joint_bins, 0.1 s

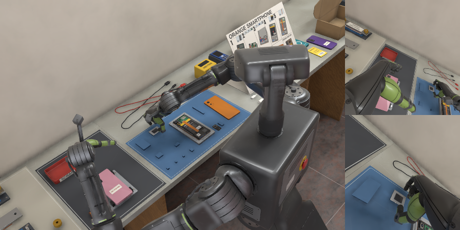R joints 83 31 -101 89 46 -65 82, 589 -133 18, -1 0 -100, 99 -16 -1, 27, tips 16 18 106, 16 76 107, 6 43 74, -10 40 66, -21 39 59. L joints 47 41 -17 104 69 -86 79, 541 193 228, 3 -83 -56, -88 -29 38, 96, tips 15 12 123, 21 -106 124, 4 -106 125, -13 -107 122, -28 -104 102. Torso joints 435. Base. Camera -269 730 1148, 49 -57 -66, -80 -60 -8

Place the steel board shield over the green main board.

128 128 128 128 128 128 128 71 128 128 128 128 128 128 128 128 128 128 128 128 128 128 128 128 128 128 128 128 128 128 255 128 128 128 128 128 128 128 128 128 128 128 128 128 128 128 128 128 128 128
